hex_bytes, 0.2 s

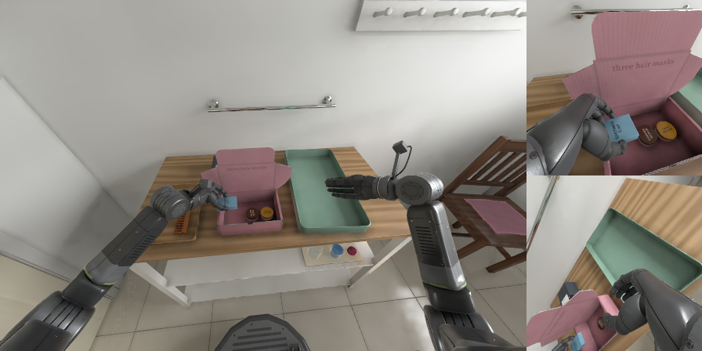R 220 412 404, -91 29 28, 40 65 64, 37, tips 15 21 124, 21 73 125, 4 73 125, -12 74 122, -28 76 109. L -138 518 408, 56 82 10, 16 0 -99, 28, tips 15 -17 124, 14 -75 125, 6 -45 62, -10 -42 56, -22 -42 51. Base. Head -5 42. Camera 633, 0 69 73, 100 0 0

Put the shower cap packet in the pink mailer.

8008097FB8008008009B88008008008008008008008008008008008008008008009E280F94F7AB7F9875DD7800800800800800800800800800800800800800800800800800800800800
